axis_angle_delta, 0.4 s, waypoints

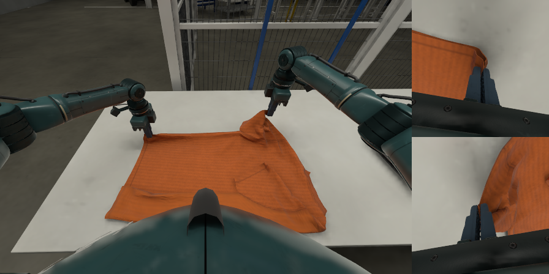R 605 -257 931, 1 1 -100, -99 12 -1, 4. L 564 236 847, 0 1 -100, 100 -3 0, 3. Base. Head 0 48. Camera 108 0 1336, 67 0 -74, 0 -100 0

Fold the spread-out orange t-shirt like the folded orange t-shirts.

right position: -0.3 0.2 0.9; rotation: -0.04 0.08 -1.00 0.8; gripper: 0.0
left position: -0.2 0.0 0.2; gripper: 0.1
base: 0.0 0.0 0.0
head: -0.1 0.0
